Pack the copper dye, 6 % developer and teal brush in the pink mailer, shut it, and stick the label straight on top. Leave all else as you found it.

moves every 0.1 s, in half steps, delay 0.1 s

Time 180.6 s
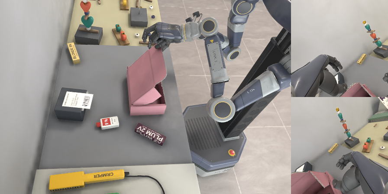C553 R529684461439546435428505570036t515521624i524572626m507572625r490540566l478539559e640706495 L522654437451587506586550488042t515482625i524424625m506424626r490459566l479461560e587669369

R493508493503472502500
R493506493502472504500
R488508492502470504500
R485508490502470504500
R483510489499468504500
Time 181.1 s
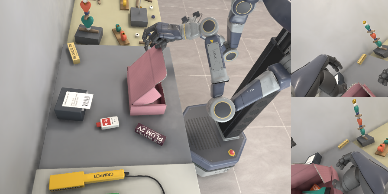C553 R526687459458546422412500547036t515521624i524572626m507572625r490540566l478539559e638707494 L522654437451587506586550488042t515482624i524424625m506424626r490459566l479461560e587669369

R482510488498466503500 Lt500501501
R479512488497466505500
R479514488493466507500 Lt500500501
R482516488490466508500
R483516489488466511500
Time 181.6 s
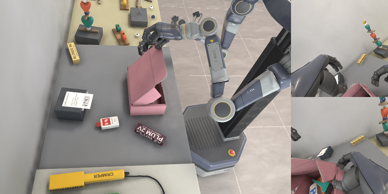C553 R521690455483541410401497517036t515521624i524572626m507572625r490540566l478539559e626708495 L522654437451587506586550488043t515483625i524424625m506424626r490459566l479461560e587669369

R483516489485468512500
R484516492483470511500
R486514493485474512500 Lt500500499
R487510494488480511500
R489506495491486506500
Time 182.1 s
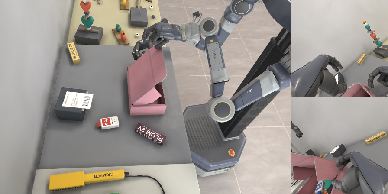C553 R517695453506528404401487490036t515521624i524572626m507572625r490540566l478539559e615707499 L522654437451587506586550488042t515481625i524424625m506424625r490459566l479461560e587669369

R492504497495492504500
hold
R503498499499500502500
hold
hold
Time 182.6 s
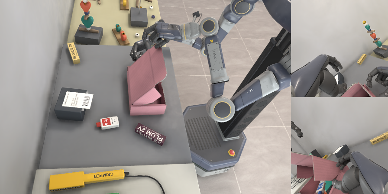C553 R515695452511524404403483485036t515521624i524572626m507572625r490540566l478539559e611706500 L522654437451587506586550488042t515481624i524424625m506424626r490459566l479461560e587669369

Ri498506500m497506500 Lt500502501
Ri498509501m497508502
Ri498509501m498509502
Ri498509500m500509501
Ri499509500m500509501
Ri499509500m500509501
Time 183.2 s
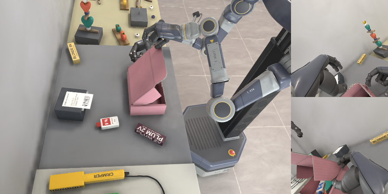C553 R515695452511524404403483485046t515521624i522582627m504582627r490540566l478539559e611706500 L522654437451587506586550488043t515482625i524424625m506424626r490459566l479461560e587669369

Ri500509499m500509500
Ri500509499m500509500
Ri501509499m500509500
Ri501509498m500509499 Lt501500499
Ri501509498m500509499
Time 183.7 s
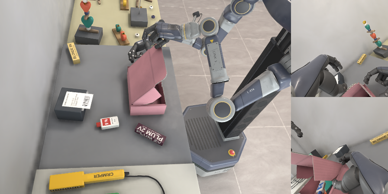C553 R515695452511525404403483485061t515521624i521597626m504596628r490540566l478539559e611706500 L522654437451587506586550488043t515482625i524424625m506424625r490459566l479461560e587669369

Ri500509497m500509498
Ri500508497m500509498
R506500492i500507497m500509498
R508502484501502498500m500509498
R511504476i500502499m500509497
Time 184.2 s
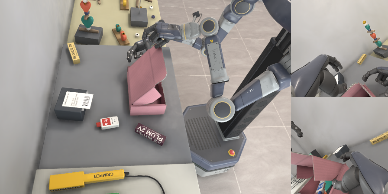C553 R516695452510525404403483485074t515521624i522610622m504610625r490540566l478539559e611706500 L522654437451587506586550488042t515481624i524424625m506424626r490459566l479461560e587669369

R513506470500502500500m500508498
R511508466 Lt500502501
R505506467i500499501m500504500
R503504473 L504500501502500501500
R505504482i500500501m500501500 L509504501
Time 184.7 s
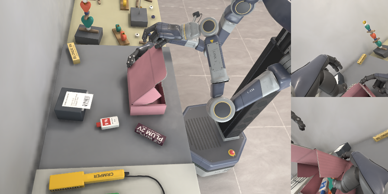C553 R518697444509525404402484487081t515521624i522612621m504621623r490540566l478539559e614707498 L522654437451587506586550488043t515482624i524424625m506424625r490459566l479461560e587669369

R507502490i500502499 L516508501501502503500
R511500495i500505498 L522512500499502504500
R513500499i500506497 L523514501501502506500
R510498499i500504498 L525516502501502506500e518520488
R506498502i500503498 L523516501502500508500t500501500e518520488
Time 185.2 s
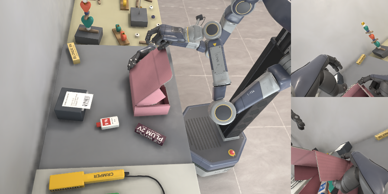C553 R519698441509525404402484487083t515521624i522615620m504622623r490540566l478539559e616707497 L526657438449585508584552487043t515482625i524424625m506424626r490459566l479461560e590673368

L523518501502498508500t500501500
Ri500501500 L523520501501498510500t500501500
Ri500499501 L523522501501498510500
L522524500501496510500
Ri500499501 L519526501501496510500t500504500
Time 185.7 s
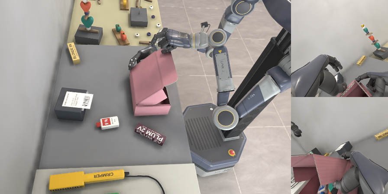C553 R520698441509525404402484487086t514519624i522618619m504622623r490540566l478539559e617708497 L531661438441581508580559488039t515479624i524424625m506424625r490459566l479461560e596679366

L514530500501496510500t500507500
L512534501501496510500t500510501
L509534501502494511500t500513501
Ri500502499 L509534501501494513500t500516502
L504536501499494512500t500519502
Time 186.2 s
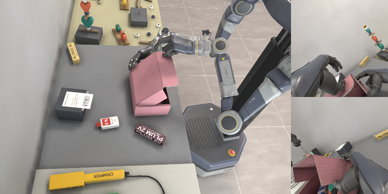C553 R520698441509525404402484487085t513519624i522616620m504622623r490540566l478539559e617708497 L535667438433574507574567493032t515472622i524424625m506424626r490459566l479461560e604687366

L497536501499494512500t500521502e528518497
Rt502501500 L491532499501492510500t499521502
L488528497501492510500
R502498501501494498500 L485524497500494507500
R501498506502490494500m500498500 L482518498499496504500t500503500
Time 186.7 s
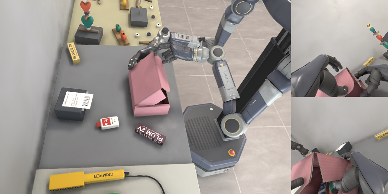C553 R520698441509525403402484487085t514521624i522618619m504623622r490540566l478539559e616707497 L534675438425566503566575498051t515491625i524424625m506424626r490459566l479461560e611692366

R498498511503484492500 L482514498499496502500t500499500
R496496514504476491500e448488523 L485514497499494502500t501495500
R497496515505474489500m498494502 L488514497t501493500
R497496515507474490500m497491503 L491514499500498500500t501496500i500503500m500504499r500500499l500500499
R499496512506480492500m496491503 L497514498501498498500t501489499i499508499m500507498r500500497l500500497
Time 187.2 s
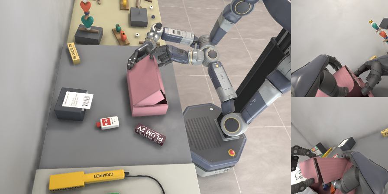C553 R519697444525526407405490472087t514520624i522618619m505625621r490540566l478539559e606705502 L530679437424565499565576500052t515492625i524424625m506424625r490459566l479461560e611693367

R502498508503486492500t501501500m495491503 L501514498t501482498i499511498m500510497
Rm495492503 L503514499499500497500i499510498r500500497
Rm495492503 L503514499t501482497i499511498m499510498r500500497l501500498
Rm495493503 L501512498499498497500t501490499m500507500l501499498
Rm496493503 L499510497t500498499i500505500m500504501r500500497l501499498
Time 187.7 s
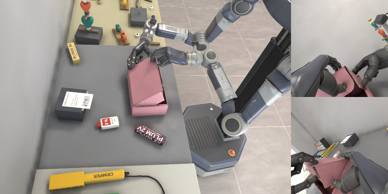C553 R519696447538526411409496459086t514520624i522618619m504625620r490540566l478539559e599702504 L530682437425566499566575501033t515480624i523431624m506432623r490460563l479461557e613694368

Rm497494503 Lt500501500i500502501m500501501r500500497l500500498
Rm498494503 Lt500501500i500499501m500499501l500500498
Rm499493503 Lt500502501r499499499
Rm500492503 Lt500502501m500499501
Rm500492503 Lt500502500r500499501l500500501
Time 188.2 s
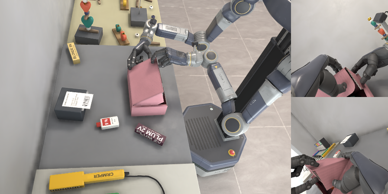C553 R519696447538526411409495459086t514520624i522618619m503625621r490540566l478539559e599702504 L530683437426567499567574501030t515480624i523435625m506436624r490460559l479460554e613694368

Rm500491503 L499506497501500498500t500500499r501500500
R504502498 L502512497499500497500m500500499r501501500l501500500
R504502498m498492503 L505520496499498494500t500502500i500498500m500498499l500500499
Rm497492503 L505526496500496493500t500504500i500496500m500497499e503502499
Rm496493503 L505528496499498490500t500505501i500495500m500495500
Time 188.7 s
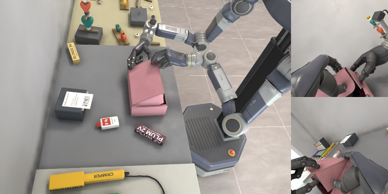C553 R519697447538526411409496459085t514520624i522618619m505623621r490540566l478539559e599702504 L531686437428569498569572501032t516481623i523434625m506435624r491460559l479460554e614695368

Rm496494503 L505526496500500486500t499506501i500492500m500491501r499500502l500501502
L509520497502498479500t499505501i500493500m500492501r499500504l500501504
L514516500501498477500t499503501m500494501
Rm499495502 L516514501501500474500t499502501l500500503
L518516502499502476500r500500502
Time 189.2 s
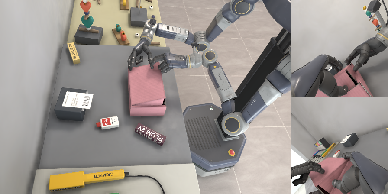C553 R519696447539526412409496459084t514520624i522618619m503620623r490540566l478539559e599702504 L533692437440580498580560503049t515488624i523424625m506425625r490460562l478461557e613695369

Rm501500500 L516522501499500483500t500496500i501500500r500500502l501500502
Rm501504498 L512526501501500491500t500494499r500500502
Rm501507497 L509528501501500496500i501500501m500501500r500500502e512506496
Rm501507497 L507528500t500497500e512506496
R501496498m500503499 L506522499e511506498
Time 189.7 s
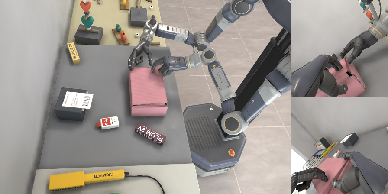C553 R519697447539526412409496459084t515520624i522618619m504621623r490540566l478539559e599703504 L537699437452588498587548503046t515484624i524423625m506422625r490460565l479461559e614696370

R500490500502498501500m500499500 L506514499m500502500
R497478505m499497501
R494468513502500501500 Lm500503500
R495466518507504504500 L503494499
R496466517513510506500 L503486499
